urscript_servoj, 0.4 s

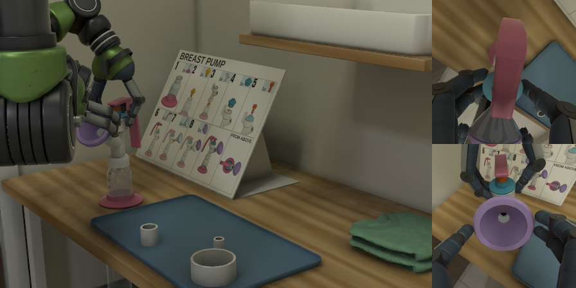R joints -44 -11 105 28 -36 81, 465 111 991, 80 22 -56, 29 -96 3, 84, tips 0 -52 145, 12 49 146, -12 49 147. L joints -3 11 95 37 -90 116, 554 134 982, 0 0 -100, 32 -95 0, 40, tips 0 28 144, 12 -29 146, -12 -28 146. Torso joints 763. Base. Camera -460 -938 1334, 75 60 -27, 62 -79 -2
servoj([-0.7597, -0.1865, 1.8359, 0.4923, -0.6214, 1.4059]) # right
rq_move(86) # right
set_thumb([0.000, -0.052, 0.145]) # right
set_index([0.012, 0.049, 0.146]) # right
set_middle([-0.012, 0.049, 0.147]) # right
servoj([-0.0457, 0.1973, 1.6616, 0.6382, -1.5625, 2.0305]) # left
rq_move(175) # left
set_thumb([0.000, 0.028, 0.144]) # left
set_index([0.012, -0.029, 0.146]) # left
set_middle([-0.012, -0.028, 0.146]) # left
set_torso([0.763])
set_base([0.000, 0.000, 0.0000])

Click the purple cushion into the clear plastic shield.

servoj([-0.7718, -0.2167, 1.8921, 0.4796, -0.6425, 1.4329]) # right
rq_move(85) # right
set_thumb([0.000, -0.051, 0.145]) # right
set_index([0.012, 0.050, 0.146]) # right
set_middle([-0.012, 0.050, 0.147]) # right
servoj([-0.0430, 0.1957, 1.6564, 0.6427, -1.5590, 2.0251]) # left
rq_move(205) # left
set_thumb([0.000, -0.003, 0.131]) # left
set_index([0.012, -0.001, 0.136]) # left
set_middle([-0.012, -0.002, 0.137]) # left
set_base([0.000, 0.000, -0.0001])
